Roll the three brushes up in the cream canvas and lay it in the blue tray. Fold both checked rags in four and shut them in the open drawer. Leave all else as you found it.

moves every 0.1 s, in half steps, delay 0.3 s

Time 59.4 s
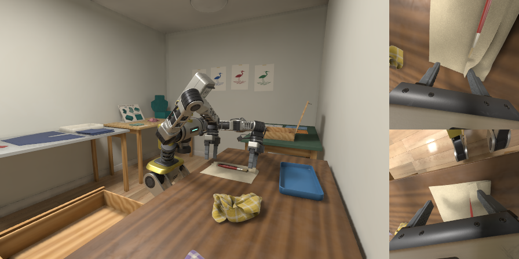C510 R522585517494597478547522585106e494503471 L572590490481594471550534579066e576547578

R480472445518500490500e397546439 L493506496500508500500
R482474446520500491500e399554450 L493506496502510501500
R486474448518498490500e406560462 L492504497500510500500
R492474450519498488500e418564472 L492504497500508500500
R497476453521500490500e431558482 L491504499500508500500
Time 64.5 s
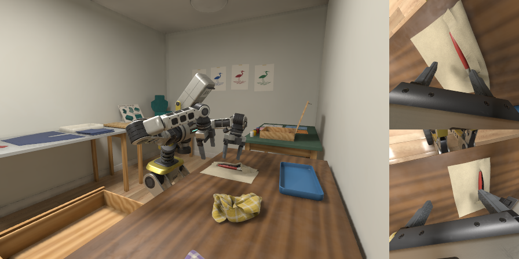C510 R516566486518596523545471585110e443534446 L549583508483598492594519529077e577542581

L510500514501532491500
L510502514500530493500
L510502514500530493500
L510502514502530494500
L510502514503530492500
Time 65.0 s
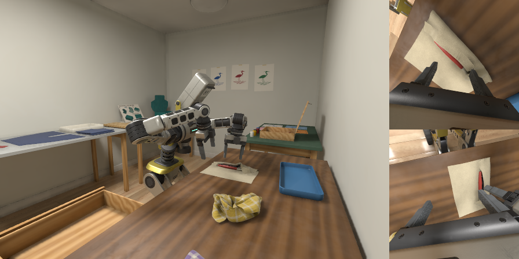C510 R517566486518596523545471585110e443534446 L552583512489599497599511498077e578540582

L510502514500528493500
L509500513500526493500
L507502511502524494500
L507502511502522494500
L507502511500520496500
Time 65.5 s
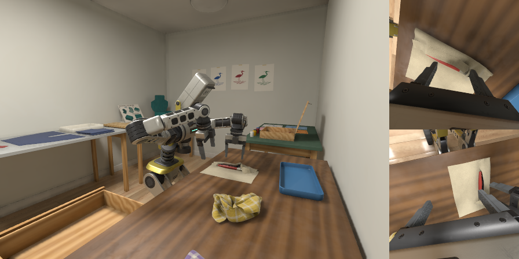C510 R516566486518596523545471585110e443534446 L555583516495600499595505470077e578540584

L506502509500518496500
L504500505499510497500
hold
hold
hold
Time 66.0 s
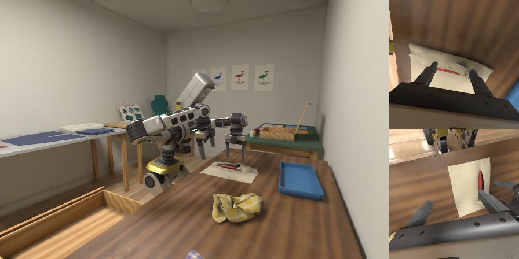C510 R516566486518596523545471585110e443534446 L556584519500600501588500452077e579540586

L509506475496500502493
L519510448491500506500
L527512432489500507500e487510468
L528512426487500506500e484508466
L527512432487500506500
L522512443488500504500
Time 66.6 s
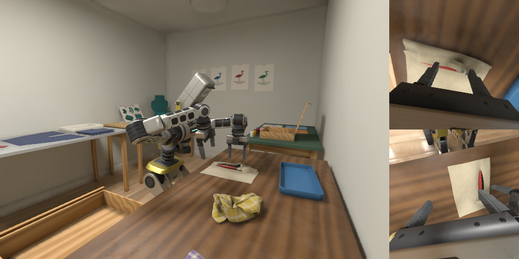C510 R516566486518596523545471585110e443534446 L559585513498600497588501452070e578542584

L513506465
hold
hold
hold
hold
